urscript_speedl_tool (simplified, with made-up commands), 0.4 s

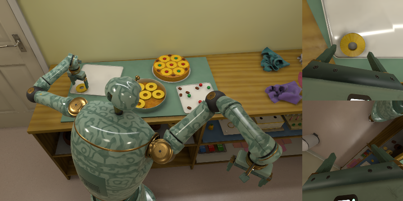R 343 812 335, 1 100 1, -86 0 51, 110. L -503 1019 1063, 0 100 0, 94 0 -35, 96. Base. Camera 1078, -1 75 67, 100 2 0

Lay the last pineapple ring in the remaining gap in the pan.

right: speedl(in_tool([0.000, 0.000, 0.000, 0.00, 0.00, 0.00]), a=5)
right: rq_move(0)
left: speedl(in_tool([0.000, -0.002, 0.036, 0.00, 0.00, 0.00]), a=5)
left: rq_move(44)
set_base([0.000, 0.000, 0.000])
